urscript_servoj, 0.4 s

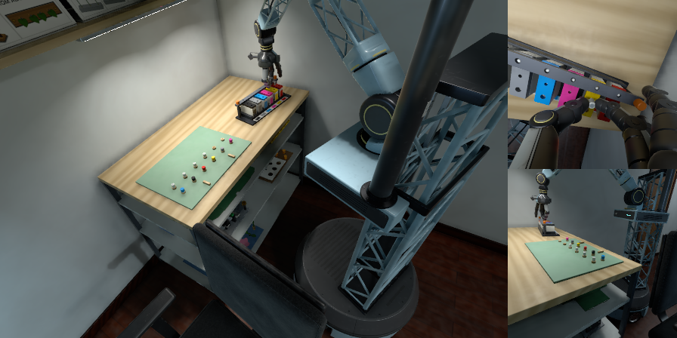R joints 3 44 -12 89 8 46 44, 802 -145 935, 3 -4 -100, 50 -87 5, 7, tips 0 -17 176, 30 94 176, 0 13 178, -30 96 176. Torso joints 516. Base. Camera -237 684 1606, 60 -38 -70, -61 -79 -9
servoj([0.0443, 0.7689, -0.2011, 1.5454, 0.1387, 0.8077, 0.7699])
rq_move(243)
set_thumb([0.000, -0.017, 0.176])
set_index([0.030, 0.094, 0.176])
set_middle([0.000, 0.013, 0.178])
set_ring([-0.030, 0.096, 0.176])
set_torso([0.516])
set_base([0.000, 0.000, 0.0000])

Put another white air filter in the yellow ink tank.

servoj([0.0454, 0.7713, -0.2006, 1.5484, 0.1394, 0.8023, 0.7686])
rq_move(255)
set_thumb([0.000, -0.005, 0.171])
set_middle([0.000, -0.005, 0.170])
set_ring([-0.030, 0.095, 0.176])
